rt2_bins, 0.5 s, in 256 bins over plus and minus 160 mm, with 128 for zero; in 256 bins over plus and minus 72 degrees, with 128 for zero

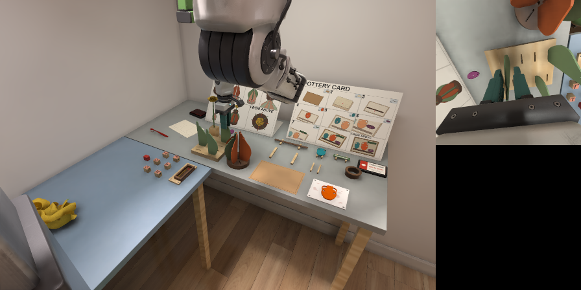R 710 403 923, 0 0 -100, -97 -23 0, 23. Base. Camera 10 -271 1452, 58 60 -55, 71 -71 -4

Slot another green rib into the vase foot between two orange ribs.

0 128 128 128 128 128 128 255 128 128 128
